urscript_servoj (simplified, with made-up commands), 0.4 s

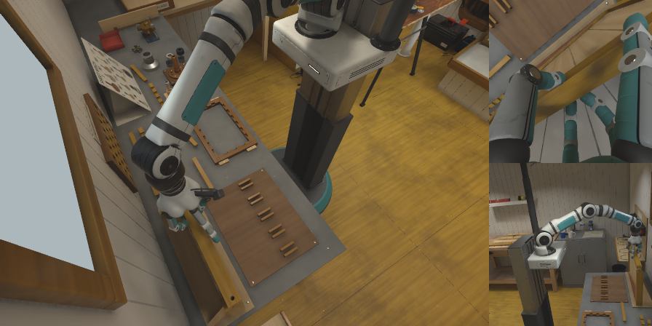R joints -24 61 56 6 60 22, 703 318 350, -1 10 -100, 100 0 -1, 30, tips 0 -25 146, 96 -31 142, 12 18 145, -12 18 145, -89 -29 145. Torso joints 984. Base. Camera 689 614 993, -25 -48 -84, -86 51 -3
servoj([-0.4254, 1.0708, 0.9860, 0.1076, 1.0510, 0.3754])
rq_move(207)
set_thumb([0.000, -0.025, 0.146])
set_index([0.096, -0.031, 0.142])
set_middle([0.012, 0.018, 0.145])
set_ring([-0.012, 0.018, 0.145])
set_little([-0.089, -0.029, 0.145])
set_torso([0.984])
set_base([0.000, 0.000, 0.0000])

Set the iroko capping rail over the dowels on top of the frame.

servoj([-0.4253, 1.0911, 0.9862, 0.1087, 1.0295, 0.3721])
rq_move(231)
set_thumb([0.000, 0.006, 0.124])
set_middle([0.018, -0.007, 0.134])
set_ring([-0.018, -0.008, 0.134])
set_base([0.000, 0.000, -0.0001])
